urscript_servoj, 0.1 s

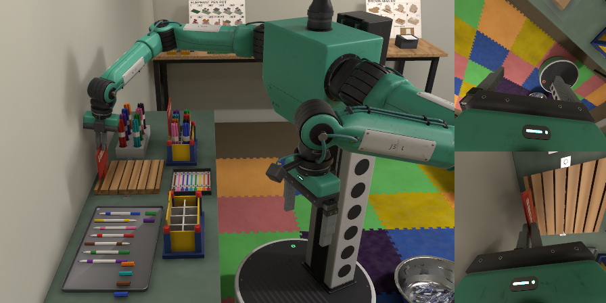R joints 90 47 -105 86 -97 71 -25, 677 -334 135, 13 -6 -99, -91 40 -15, 6. L joints 131 89 -118 113 96 -101 25, 437 516 320, 0 0 -100, 0 -100 0, 110. Torso joints 658. Base. Camera 880 1067 850, -39 -79 -48, -90 44 0
servoj([1.5683, 0.8257, -1.8347, 1.5081, -1.6987, 1.2400, -0.4348]) # right
rq_move(242) # right
servoj([2.2828, 1.5512, -2.0612, 1.9785, 1.6725, -1.7671, 0.4331]) # left
rq_move(0) # left
set_torso([0.658])
set_base([0.000, 0.000, 0.0000])

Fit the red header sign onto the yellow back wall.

servoj([1.6110, 0.8215, -1.8178, 1.5457, -1.6883, 1.2939, -0.4038]) # right
rq_move(244) # right
set_base([0.000, 0.000, 0.0003])
